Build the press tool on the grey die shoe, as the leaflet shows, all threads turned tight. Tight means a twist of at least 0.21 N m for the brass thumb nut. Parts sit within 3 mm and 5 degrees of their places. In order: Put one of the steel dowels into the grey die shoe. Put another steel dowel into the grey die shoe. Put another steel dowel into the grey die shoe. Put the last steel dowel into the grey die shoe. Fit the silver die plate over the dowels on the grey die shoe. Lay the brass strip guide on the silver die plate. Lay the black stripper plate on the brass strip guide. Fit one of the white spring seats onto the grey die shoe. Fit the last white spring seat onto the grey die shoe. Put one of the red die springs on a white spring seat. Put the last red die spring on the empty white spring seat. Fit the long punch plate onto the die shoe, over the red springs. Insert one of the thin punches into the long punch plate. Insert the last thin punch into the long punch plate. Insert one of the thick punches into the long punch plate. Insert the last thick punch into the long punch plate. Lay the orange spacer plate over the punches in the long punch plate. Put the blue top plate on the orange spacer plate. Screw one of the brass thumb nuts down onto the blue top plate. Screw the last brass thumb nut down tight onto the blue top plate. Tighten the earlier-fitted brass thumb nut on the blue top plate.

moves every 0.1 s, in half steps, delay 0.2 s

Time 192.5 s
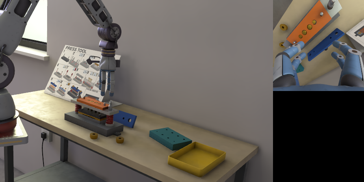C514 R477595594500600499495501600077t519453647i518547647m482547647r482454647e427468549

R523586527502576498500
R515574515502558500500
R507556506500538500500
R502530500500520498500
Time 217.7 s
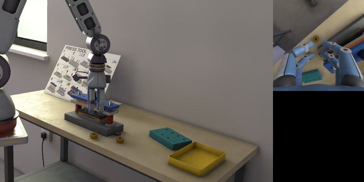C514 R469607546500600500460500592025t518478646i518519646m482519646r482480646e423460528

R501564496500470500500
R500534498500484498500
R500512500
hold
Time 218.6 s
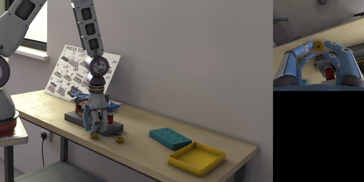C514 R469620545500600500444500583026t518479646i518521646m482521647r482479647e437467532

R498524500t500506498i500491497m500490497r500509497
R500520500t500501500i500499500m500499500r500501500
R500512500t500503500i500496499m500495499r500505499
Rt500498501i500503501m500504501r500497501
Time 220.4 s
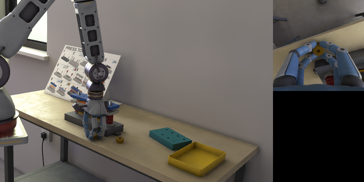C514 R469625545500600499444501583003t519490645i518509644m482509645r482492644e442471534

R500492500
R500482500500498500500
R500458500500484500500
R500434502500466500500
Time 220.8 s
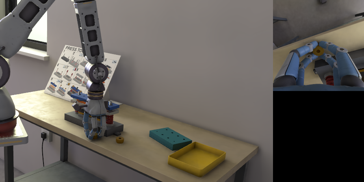C514 R469624545500600500444500583002t519491645i518509644m482508645r482491645e440470534

R503414507500452500500
R508404512500442502500
R514400521500438502500
R520404531500438500500
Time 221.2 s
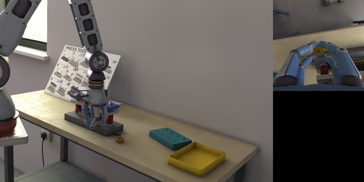C514 R470606546500600500420500560002t519491645i518509644m482508645r482491645e425461528

R530414545500440500500
R538430557498440500500
R542460566498444502500
R542486564500450502500
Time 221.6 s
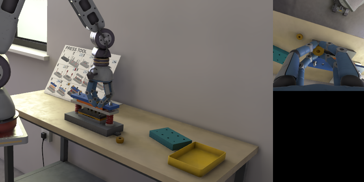C514 R476588555500600499402500520002t519491645i518509644m482508645r482491645e415457527

R530510543502466500500
R514520521502482498500
R505516507
R502506502500498500500
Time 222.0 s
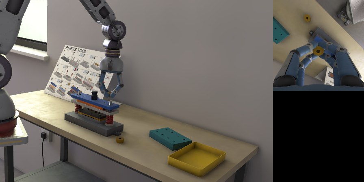C514 R482588564500600499400500494002t519491645i518509644m482508645r482491645e421460532

hold
hold
hold
R500508500
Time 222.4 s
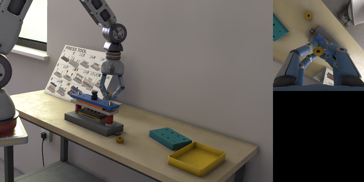C514 R482589565500600500400500492002t519491645i518509644m482508645r482491645e422460532

R500514500500502498500
R500514500
R498510498
R500512498
R500512500
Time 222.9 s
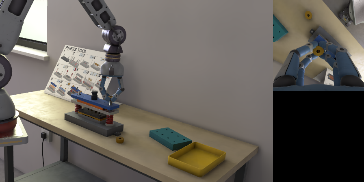C514 R482592565501600500400501493002t519491645i518509644m482508645r482491645e423461533

R500510500
R500508500500506500500
R500506500500544502500
R500502500500586502500
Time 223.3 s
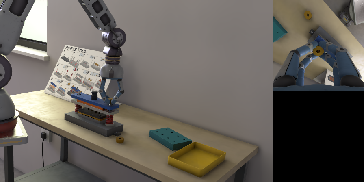C514 R482594565501600500400501495002t519491645i518509644m482508645r482491645e424462533

R502502500502606502500
R500502500502610502500
R500502500502612502500
R500502500500612500500
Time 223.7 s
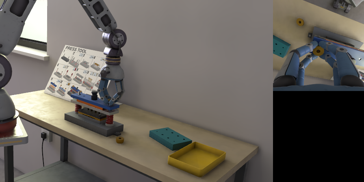C514 R482595565499600500420499560001t519491645i518509644m482508645r482492645e425462534

R500502500500610500500
R500502500500610500500
R500502500502612500500
R500502500502612500500
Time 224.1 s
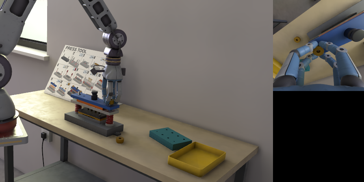C514 R482595565499600501477499597001t519491645i518509644m482508645r482492645e425462533

R500502500502610502500
R500502500500610502500
R500502500500610500500
R500502500500610500500
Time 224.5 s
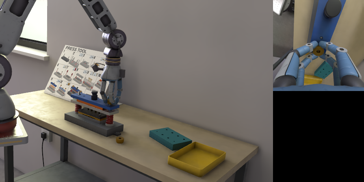C514 R483595565500600501563500578001t519491645i518509644m482508645r482492644e425462533

R500500502502612500500
R500502502502612500500
R500502502502612500500
R500500500500610500500
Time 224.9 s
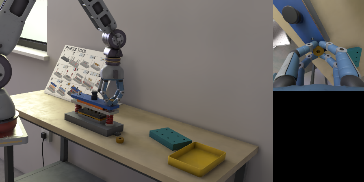C514 R482595565500600501598499518001t519491645i518509644m482508645r482492644e425462533

R500500502500610500500
R500502502500610500500
R502502502502612498500t499506498i500491497m500491496r500509497
R502500500502612498500
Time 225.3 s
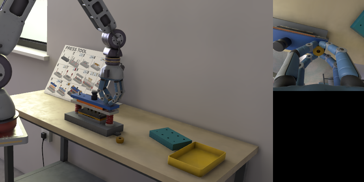C514 R482595565501600500581499442001t519492645i518509644m482508645r482492644e425462534

R502500500500612500500
R502502500500610500500
R502502502500610500500
R502502500502610500500
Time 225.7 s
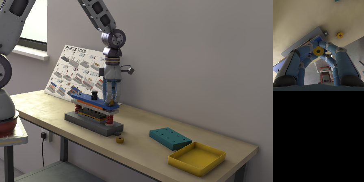C514 R482595565500600499514499401001t519492645i518508645m482508645r482492645e425462534

R500502500502612500500r500508497
R500502500500604500500i500492497m500491497r500507497
R500502500500566500500t499505498m500492497
R500502500500526500500i500493497
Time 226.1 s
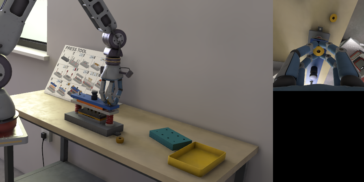C514 R482595565500600499439499421001t519492645i518509645m482509645r482493645e425462534

Rt499504498r500506497
Rr500506498
Rt500504499i500494498m500493498
Rt500501500i500497499m500497499r500502499
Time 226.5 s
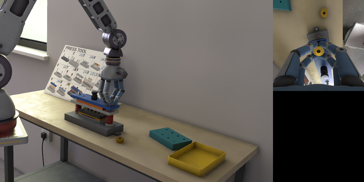C514 R482595565500600499424499435001t519492645i518509645m482509645r482492645e425462534

R500500500t500495501i500504501m500504501r500495501
Rt499491501i500508501m500508501r500490501
R500500500500492500500t499491501i500509501m500509501r500490502
R500502500498456500500t499492501i500509502m500509501r500490502
R500500500498416500500t500497500i500506501m500507501r500496501
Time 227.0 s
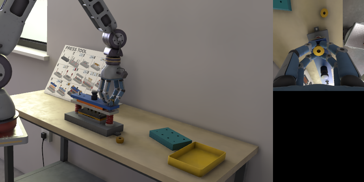C514 R482595565500600499425499434014t518484647i518515646m482515646r482485646e425462534

R500500500500396500500i500502500m500502500r500499500
R500500500500394500500t500501500i500499500m500499500
R500500500500394500500
R500498500500394500500i500499500
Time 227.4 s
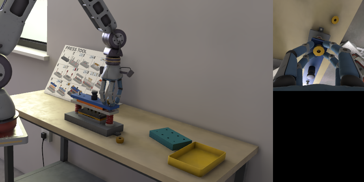C514 R483595565500600499483499401022t518481647i518519647m482520647r482481647e425462534

R500498498500394500500
R500500500500392498500
R500500500500392498500
R500500500498392500500
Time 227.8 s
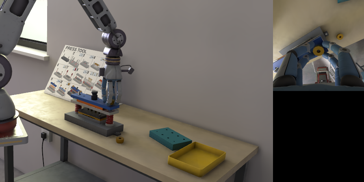C514 R482595565501600500557499418020t518482647i518518647m482518647r482481647e425462533

R500500500498394500500
R500500500500394500500
R500498500500394500500
R500498500500392500500
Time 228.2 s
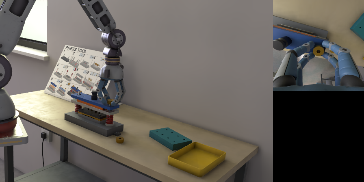C514 R482594565501600501600499491020t518482647i518518647m482518647r482481647e424462533

R500498500500392500500
R500500500498392500500
R502500500498394500500
R500500500500394500500
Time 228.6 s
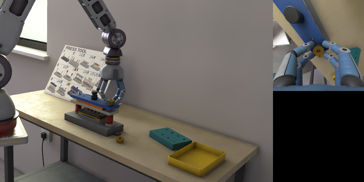C514 R482594565500600501577499564020t518482647i518518647m482518647r482481647e424462533

R500500500500392500500
R500500500498392500500
R500500500498394500500
R500498500500394500500
